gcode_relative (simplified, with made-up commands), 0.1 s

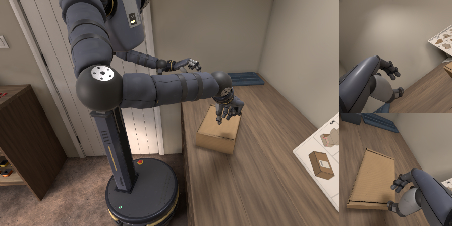R 498 -179 1023, -5 7 -100, 55 84 3, 28, tips 15 25 124, 24 68 126, 6 68 125, -10 40 66, -21 39 59. L 360 226 1037, 81 -12 -57, -56 9 -82, 26, tips 15 -26 124, 23 -68 125, 6 -67 125, -10 -40 66, -22 -39 59. Base. Camera 442 -782 1439, -20 81 -55, 98 21 -5

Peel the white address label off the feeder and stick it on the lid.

T1 G91 G1 X3.4 Y-5.9 Z-5.3 A0.3 B-0.7 C3.6 S28.0
T2 G91 G1 X-17.7 Y18.0 Z-4.5 A0.0 B0.0 C3.6 S25.9
